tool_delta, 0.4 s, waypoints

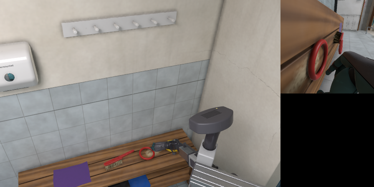R 179 1696 1439, -39 60 70, -88 0 -48, 22, tips 15 19 122, 15 76 123, 7 36 87, -9 31 78, -18 32 70. Camera 1750, 2 61 79, 100 -3 0

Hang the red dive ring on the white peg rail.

R524514519500500500498t500502500i500496500m500501500r500500500l501500500
